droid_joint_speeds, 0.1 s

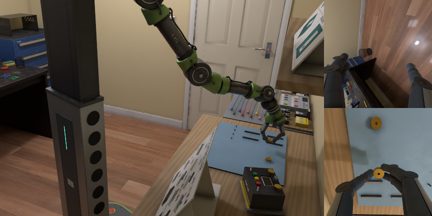R joints 37 29 48 -25 -43 -140, 541 -611 915, 0 0 -100, -43 90 0, 16, tips 0 -17 145, 12 15 146, -12 16 146. L joints 81 -1 88 0 -83 -46, 217 647 917, 54 41 -74, -62 -40 -67, 126, tips 0 75 145, 12 -74 147, -12 -74 147. Torso joints 822. Base. Camera -751 -1027 1620, 69 59 -41, 66 -75 3

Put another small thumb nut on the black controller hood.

[0.09, -0.17, 0.31, 0.12, -0.09, -0.20, 1.00, 0.000, 0.000, 0.000, 0.000, 0.000, 0.000, 0.000, 0.000, 0.000, 0.00, 0.00, 0.00, 0.00, 0.00, 0.00, 0.00, 0.000, 0.000, 0.000, 0.000, 0.000, 0.000, 0.000, 0.000, 0.000, 0.000, 0.000, 0.000, 0.00]
